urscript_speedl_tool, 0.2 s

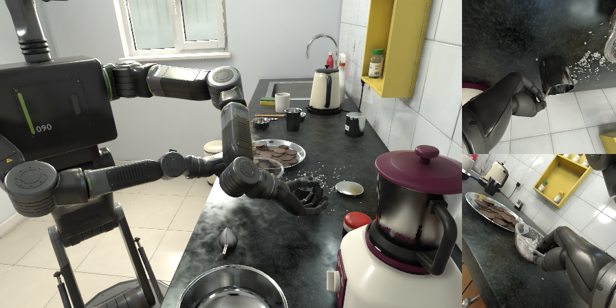R -11 451 793, 53 82 24, 74 -58 34, 0, tips 15 41 124, 19 54 125, 4 57 125, -13 63 122, -28 53 109. L 188 404 640, 89 -10 44, -21 -96 20, 0, tips 18 -41 124, 19 -54 121, 3 -48 117, -12 -73 122, -28 -75 109. Camera 1410, -3 42 91, 100 6 0

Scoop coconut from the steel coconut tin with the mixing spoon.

speedl(in_tool([0.000, 0.000, 0.000, 0.00, 0.00, 0.00]), a=5) # right
rq_move(255) # right
set_thumb([0.000, 0.000, 0.000]) # right
set_index([0.000, 0.000, 0.000]) # right
set_middle([0.000, 0.000, 0.000]) # right
set_ring([0.000, 0.000, 0.000]) # right
set_little([0.000, 0.000, 0.000]) # right
speedl(in_tool([0.006, -0.002, 0.001, -0.02, 0.03, 0.10]), a=5) # left
rq_move(255) # left
set_thumb([0.000, 0.000, 0.000]) # left
set_index([0.000, 0.000, 0.000]) # left
set_middle([0.000, 0.000, 0.000]) # left
set_ring([0.000, 0.000, 0.000]) # left
set_little([0.000, 0.000, 0.000]) # left
